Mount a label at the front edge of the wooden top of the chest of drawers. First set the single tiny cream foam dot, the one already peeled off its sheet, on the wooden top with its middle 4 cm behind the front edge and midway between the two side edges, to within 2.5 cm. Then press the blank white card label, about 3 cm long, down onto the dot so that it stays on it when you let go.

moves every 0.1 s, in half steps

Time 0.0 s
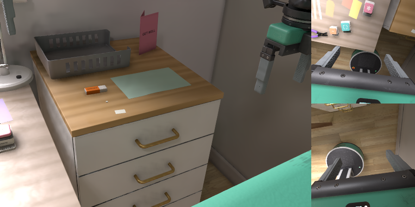C532 R570571390501600500586500552110e659529369 L429546365500600499586500551110e408503275

R500498497500500500489 L500498497
R490500501
R477502507500500500478
R452508515
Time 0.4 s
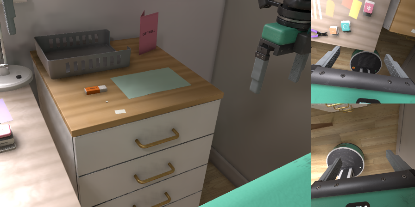C532 R567572391501600500586500552110e657529371 L429546365500600499586500551110e408503275

R428512523500500500467
R407516531
R399520533501502502480
R396520533e400496547
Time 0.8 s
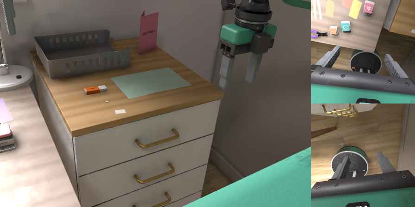C532 R548576398500600499586500551067e641529381 L429546365500600499586500551110e408503276

R396520535501500502489e394496542
R394518537e394504537
R394518537503502500489
R396518535
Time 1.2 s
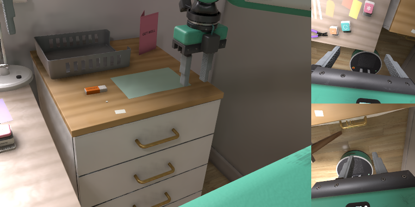C532 R525581406501600500586499551045e619529389 L429546365500600499586500551110e408503275

R397520537501500502489
R394518537
R397518537501500502492e389506504
R397518537e384508498
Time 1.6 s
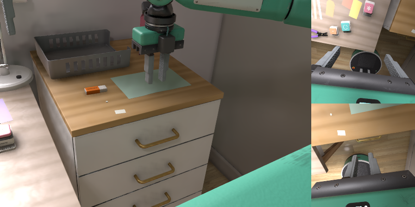C532 R503585415501600499586500551026e596531392 L429546365500600499586500551110e408503275

R395518538501502502500e375508490
R396522535
R398526536
R411542532
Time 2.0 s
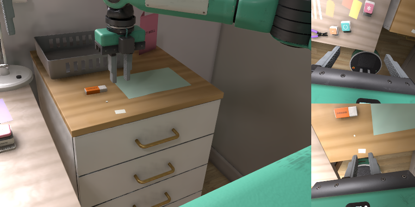C532 R481591423500600499587500550026e570533388 L428546365500600499586500551110e408503275

R434562525
R461564516
R485550508
R500528503
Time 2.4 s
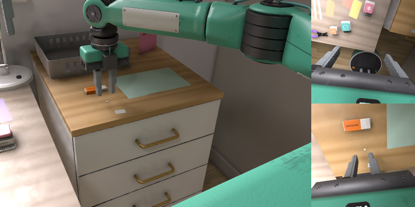C532 R474603426500600499587500550026e556540383 L428546365500600499586500551110e408503275

hold
hold
hold
hold
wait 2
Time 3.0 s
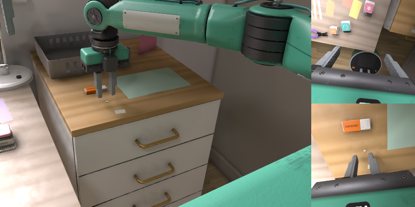C532 R474604426500600500587500550026e556541383 L428546365500600499586500551110e408503275

R505496496
hold
hold
hold
R504500499
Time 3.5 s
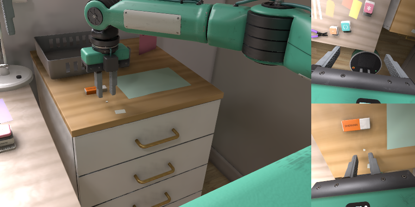C532 R474604426500600500587500550026e557541383 L428546365500600499586500551110e408503275

R503504500
R501508502
R501510502
R503510503
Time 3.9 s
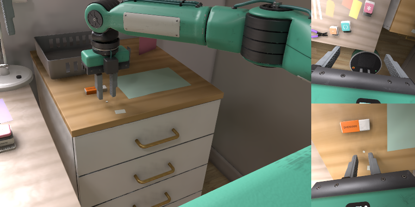C532 R474606426500600500587500550026e556542383 L428546365500600499586500551110e408503275

R503508503
R501508504
R502508506
R503508503
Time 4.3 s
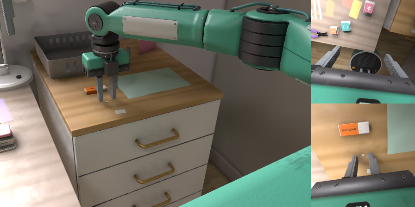C532 R474608428500600500587500550026e555543382 L428546365500600499586500551110e408503275

R503508500
R503508500
R503510500
R502510499e486500493
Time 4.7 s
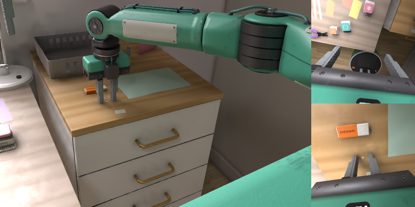C532 R474610428500600500587500550026e555544382 L428546365500600499586500551110e408503275

R502510496e485500495
R503498497e489506496
hold
hold
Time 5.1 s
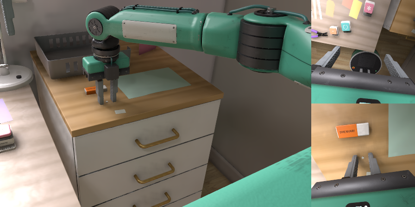C532 R474610428500600500587500550026e554544382 L428546365500600499586500551110e408503275

hold
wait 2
R502498499500500500497
hold
R500498497501500502497
